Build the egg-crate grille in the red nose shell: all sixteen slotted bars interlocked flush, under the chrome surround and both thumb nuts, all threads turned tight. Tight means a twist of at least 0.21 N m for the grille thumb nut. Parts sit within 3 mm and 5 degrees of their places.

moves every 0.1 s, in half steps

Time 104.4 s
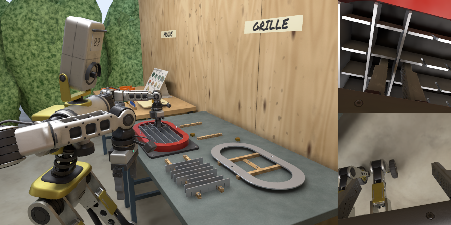C515 R469607427500600500483500402110e412553383 L481636640500600500537500407021e409579636

L500496500
L500482500
L501466496
L508454475
L517448451
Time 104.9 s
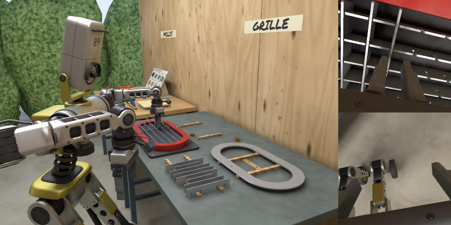C515 R469607427500600500483500402110e412553383 L482628636500600500537500407021e410578636

L525462426e536500504
L531482409
L533494401
L533500399
L533500399
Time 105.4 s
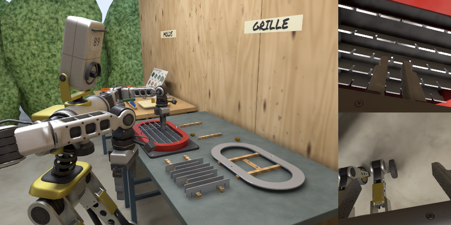C515 R469607427500600500483500402110e412553383 L491624611500600501537501407021e423576638

L533500401
L533500401
L533500399
L533500399
L533500401
